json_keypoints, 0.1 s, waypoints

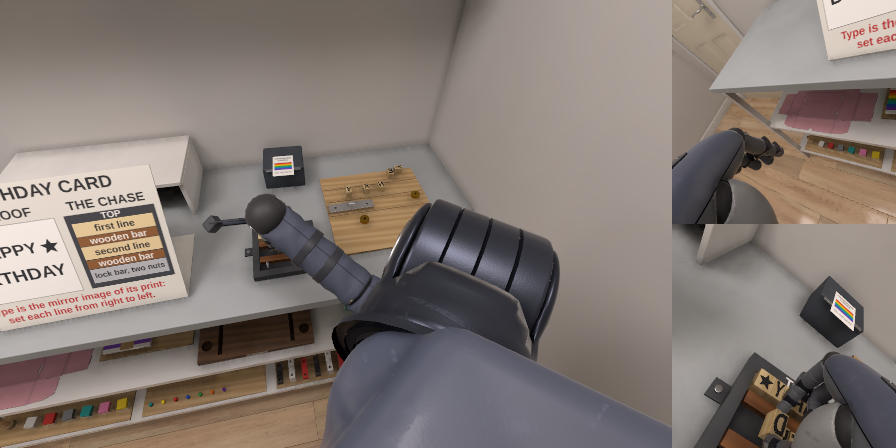R 461 -408 56, 0 1 -100, 64 -77 -1, 11, tips 15 28 124, 15 64 125, 7 45 63, -10 42 56, -22 42 51. L 611 228 99, 0 0 -100, -100 0 0, 96, tips 15 12 123, 21 -106 124, 4 -106 125, -13 -107 122, -28 -104 102. Base. Head -60 48. Camera 89 -68 653, 33 -58 -75, -87 -50 0
{"right": {"points": [461.4, -409.2, 175.9, 451.4, -396.6, 56.0, 471.3, -420.3, 55.8], "thumb": [15.3, 28.5, 124.0], "index": [15.4, 64.0, 125.4], "middle": [6.9, 45.1, 62.8], "ring": [-10.0, 42.4, 56.1], "little": [-21.9, 41.7, 50.8]}, "left": {"points": [610.7, 227.5, 219.3, 552.7, 227.5, 99.3, 668.7, 227.6, 99.2], "thumb": [15.1, 12.0, 123.1], "index": [21.1, -105.6, 124.2], "middle": [4.0, -106.2, 125.3], "ring": [-12.6, -106.9, 121.5], "little": [-28.2, -104.4, 102.2]}, "base": [0.0, 0.0, 0.000], "head": [-1.053, 0.842]}

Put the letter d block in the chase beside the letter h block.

{"right": {"points": [461.4, -409.3, 164.7, 455.0, -400.9, 44.8, 468.0, -416.0, 44.7], "thumb": [16.1, 39.5, 121.2], "index": [17.3, 53.5, 122.5], "middle": [6.9, 45.2, 63.0], "ring": [-9.6, 41.1, 57.1], "little": [-21.5, 41.7, 50.7]}, "left": {"points": [611.3, 227.6, 219.1, 553.2, 227.6, 99.1, 669.2, 227.6, 99.1]}, "base": [0.0, -0.1, 0.000], "head": [-1.036, 0.843]}
